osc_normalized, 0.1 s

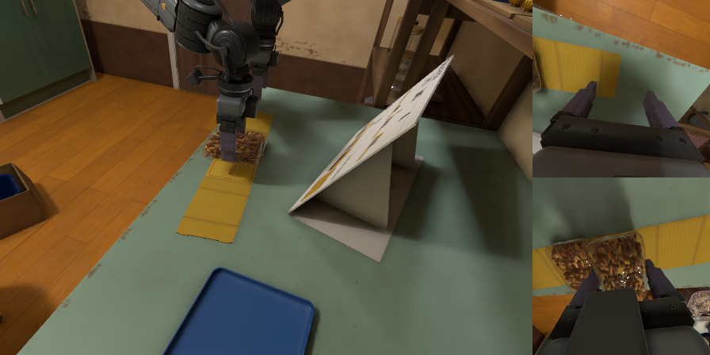R 204 -218 72, -1 0 -100, 65 -76 0, 81. L -4 23 72, 0 0 -100, -65 76 0, 84. Base. Camera 656 -540 432, -56 54 -63, 64 77 8

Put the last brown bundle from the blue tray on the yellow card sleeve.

[0.045, 0.039, -0.002, -0.001, 0.000, 0.025, -0.66, 0.022, 0.019, 0.000, 0.000, 0.000, 0.024, -0.79, -0.026, -0.014, -0.025]
